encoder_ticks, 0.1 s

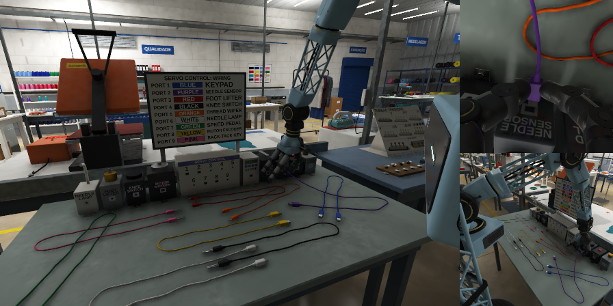R joints 47 61 7 94 -24 17 -89, 601 -498 63, 11 -12 -99, 40 92 -7, 9, tips 0 -18 175, 30 122 159, 0 14 177, -30 122 159. Torso joints 714. Camera 196 412 451, 61 -73 -30, -77 -64 -1
2586,2747,2125,3117,1780,2239,1033,9,0,-18,175,30,122,159,0,14,177,-30,122,159,714

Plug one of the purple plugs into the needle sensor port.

2577,2753,2120,3100,1780,2250,1037,0,0,8,162,30,126,155,0,-24,156,-30,126,155,714
